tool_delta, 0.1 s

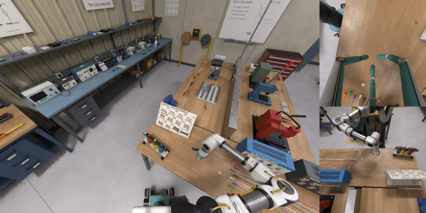R 340 1016 319, -1 100 0, 64 0 77, 31, tips 0 -22 199, 19 11 199, -19 11 199. Base. Camera 1136, 0 73 68, 100 1 0

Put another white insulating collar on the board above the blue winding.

R430517513500500500499t500501500i500500500m500500500 B500500500
